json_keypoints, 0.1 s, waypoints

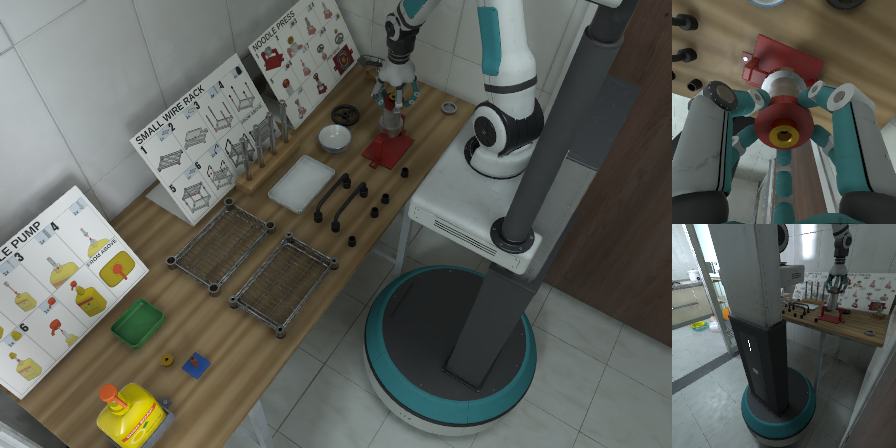R 423 -185 962, 0 0 -100, -54 -84 0, 57, tips 0 -36 147, 35 -11 148, 22 29 147, -22 30 147, -35 -11 147. Base. Camera -117 936 2093, 32 -48 -82, -83 -56 1
{"arm": {"points": [423.0, -184.5, 1082.4, 443.9, -152.3, 962.4, 402.0, -217.0, 962.5], "thumb": [0.0, -36.2, 147.1], "index": [34.5, -11.2, 147.6], "middle": [21.8, 29.5, 147.3], "ring": [-21.6, 29.7, 147.2], "little": [-34.6, -11.1, 146.8]}, "base": [0.0, 0.0, 0.000]}

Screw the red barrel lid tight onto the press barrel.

{"arm": {"points": [423.0, -184.6, 1082.0, 444.6, -164.3, 961.9, 400.8, -205.3, 962.1], "thumb": [0.0, -25.8, 143.5], "index": [20.8, -6.5, 142.5], "middle": [13.8, 18.3, 142.3], "ring": [-13.6, 18.8, 143.0], "little": [-23.6, -7.2, 142.9]}, "base": [0.8, 0.4, 0.000]}
